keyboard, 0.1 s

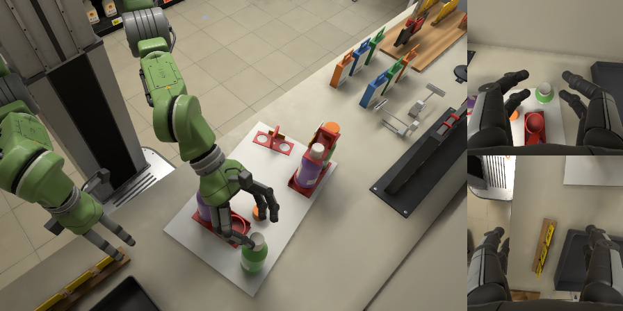R -275 670 261, 8 100 2, 84 -6 -55, 126, tips 18 -74 147, 18 74 147, -18 74 147, -18 -74 147. L 53 586 236, 55 68 -48, -66 0 -75, 52, tips 18 34 146, 18 -34 146, -18 -34 147, -18 33 146. Base. Camera 806, 2 82 57, 100 -2 0

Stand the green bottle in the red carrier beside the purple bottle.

L> x1
